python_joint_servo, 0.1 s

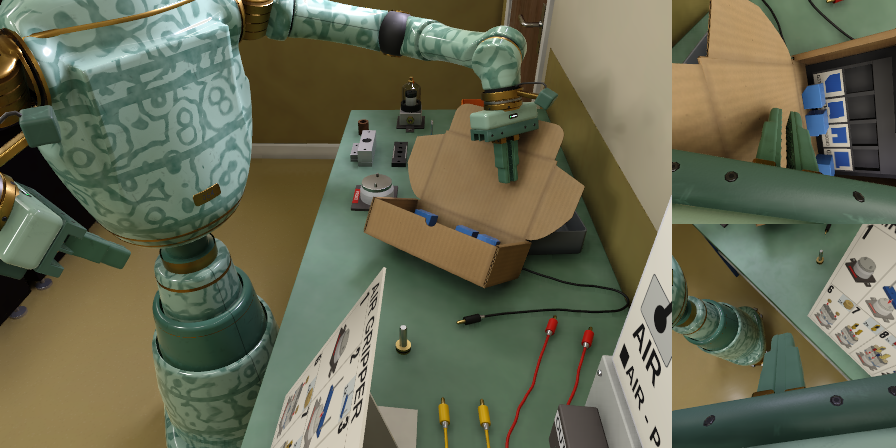R joints 67 60 -36 96 -110 122 -94, 452 -286 334, 0 62 -79, 100 1 0, 0. L joints 65 53 -57 81 -133 92 -28, 574 360 157, 28 -16 -95, -38 -92 4, 7. Torso joints 391. Base. Camera 906 -416 642, -58 57 -58, 74 67 -7
right.servo_j([1.162, 1.043, -0.634, 1.677, -1.925, 2.131, -1.645])
right.gripper.move(0.000)
left.servo_j([1.138, 0.924, -0.987, 1.417, -2.328, 1.608, -0.484])
left.gripper.move(0.007)
torso.move(0.391)
base.move(0.000, 0.000, 0.000)

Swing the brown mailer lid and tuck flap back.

left.servo_j([1.169, 0.953, -0.991, 1.442, -2.347, 1.707, -0.355])
left.gripper.move(0.015)
